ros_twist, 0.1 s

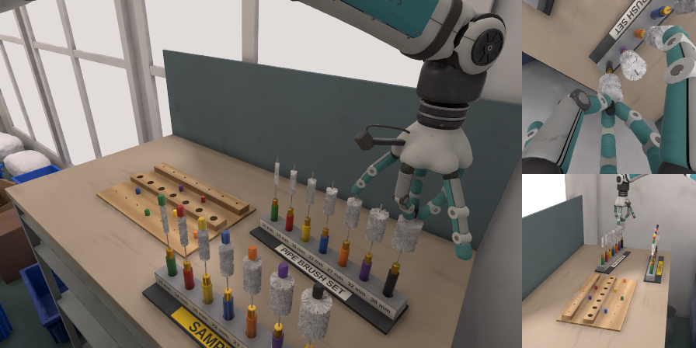R 738 -262 231, 1 -1 -100, 100 -9 1, 7, tips 0 -9 145, 94 -30 143, 8 10 146, -8 9 146, -99 -32 141. Base. Camera 288 -454 517, 52 71 -47, 81 -58 2

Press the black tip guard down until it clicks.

twist: {linear: {x: 0.001, y: 0.000, z: -0.038}, angular: {x: 0.00, y: 0.00, z: 0.00}}
gripper: {position: 0.000}
thumb: {thumb_x: 0.000, thumb_y: 0.000, thumb_z: 0.000}
index: {index_x: 0.000, index_y: 0.000, index_z: 0.000}
middle: {middle_x: -0.011, middle_y: -0.007, middle_z: 0.000}
ring: {ring_x: 0.000, ring_y: 0.000, ring_z: 0.000}
little: {little_x: 0.017, little_y: 0.008, little_z: 0.015}
cmd_vel: {linear: {x: 0.000, y: 0.000}, angular: {z: 0.00}}
